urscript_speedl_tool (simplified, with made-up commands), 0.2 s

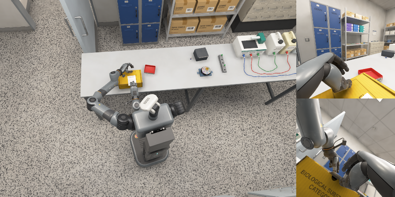R -93 1613 796, -9 50 86, -7 -87 49, 19, tips 17 27 124, 25 62 125, 6 62 125, -13 40 67. L -106 1626 966, 68 71 18, -9 31 -95, 24, tips 17 -27 123, 25 -68 124, 6 -68 124, -13 -40 67. Base. Camera 2639, 3 93 38, 100 -3 0

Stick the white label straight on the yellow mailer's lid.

right: speedl(in_tool([0.000, 0.000, 0.000, 0.00, 0.00, 0.00]), a=5)
right: rq_move(209)
right: set_thumb([0.000, 0.006, 0.001])
right: set_index([0.000, 0.000, 0.000])
right: set_middle([0.000, 0.000, 0.000])
right: set_ring([0.000, 0.000, 0.000])
left: speedl(in_tool([0.000, 0.000, 0.000, 0.00, 0.00, 0.00]), a=5)
left: rq_move(180)
left: set_thumb([0.000, 0.000, 0.000])
left: set_index([0.000, 0.000, 0.000])
left: set_middle([0.000, 0.000, 0.000])
left: set_ring([0.000, 0.000, 0.000])
set_base([0.000, 0.000, 0.00])
